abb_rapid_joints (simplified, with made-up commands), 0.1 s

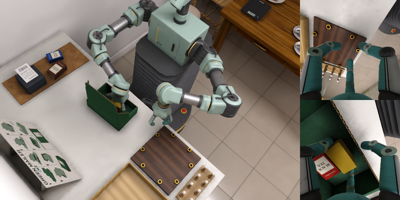R joints 94 6 -102 85 137 -109 -10, 455 2 43, -16 -16 -97, -55 83 -5, 77, tips 0 -51 147, 31 18 145, -44 29 147. L joints 116 52 -103 113 -113 111 -105, 454 271 189, 8 3 -100, -62 -78 -7, 47, tips 0 31 146, 27 -16 147, -27 -16 147. Torso joints 262. Base. Camera 1044 561 1489, -43 -26 -86, -68 73 11
T_ROB_R: MoveAbsJ [94.3,5.5,-102.2,85.4,137.4,-109.0,-9.9], v10, fine, tool0;
T_ROB_R: g_MoveTo 76.9;
T_ROB_R: Set_thumb [0.0,-50.6,146.7];
T_ROB_R: Set_index [31.2,17.9,144.9];
T_ROB_R: Set_middle [-44.3,28.6,146.9];
T_ROB_L: MoveAbsJ [116.4,52.0,-102.7,113.3,-113.0,110.6,-104.9], v10, fine, tool0;
T_ROB_L: g_MoveTo 46.9;
T_ROB_L: Set_thumb [0.0,31.4,146.5];
T_ROB_L: Set_index [27.3,-16.0,146.9];
T_ROB_L: Set_middle [-27.1,-15.7,146.6];
Set_torso [261.9];
Set_base [0.0,0.0,0.0];

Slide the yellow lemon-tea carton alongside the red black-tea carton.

T_ROB_R: MoveAbsJ [94.3,5.5,-102.4,85.3,137.6,-109.1,-9.8], v10, fine, tool0;
T_ROB_R: g_MoveTo 97.6;
T_ROB_R: Set_thumb [0.0,-56.6,146.7];
T_ROB_R: Set_index [47.0,27.2,145.9];
T_ROB_R: Set_middle [-50.3,29.6,146.9];
T_ROB_L: g_MoveTo 47.0;
T_ROB_L: Set_thumb [0.0,31.8,146.1];
T_ROB_L: Set_index [26.9,-16.2,146.3];
T_ROB_L: Set_middle [-27.3,-16.0,146.7];
